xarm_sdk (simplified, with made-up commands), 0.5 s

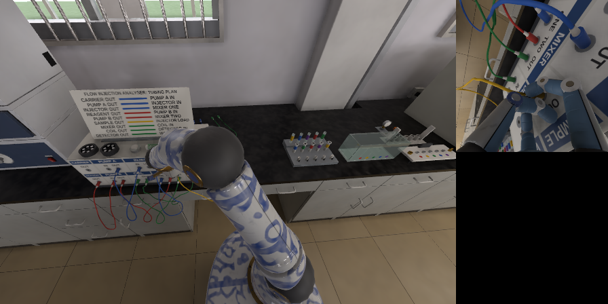R 487 333 141, 47 -1 -88, 88 -1 47, 17, tips 0 28 102, 8 -7 123, -8 -7 123. Base. Head -5 47. Camera 17 145 747, 68 -6 -73, -9 -100 0
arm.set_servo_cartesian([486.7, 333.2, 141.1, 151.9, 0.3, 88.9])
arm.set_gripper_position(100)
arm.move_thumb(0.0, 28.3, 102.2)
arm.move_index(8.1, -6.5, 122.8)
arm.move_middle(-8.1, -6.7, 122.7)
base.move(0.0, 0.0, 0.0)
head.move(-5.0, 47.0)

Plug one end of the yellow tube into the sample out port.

arm.set_servo_cartesian([477.1, 333.7, 141.0, 152.1, 0.2, 88.8])
arm.set_gripper_position(74)
arm.move_thumb(0.0, 28.3, 102.6)
arm.move_index(-7.9, -0.4, 115.4)
arm.move_middle(7.8, -0.4, 115.5)
base.move(0.5, 0.0, -0.1)
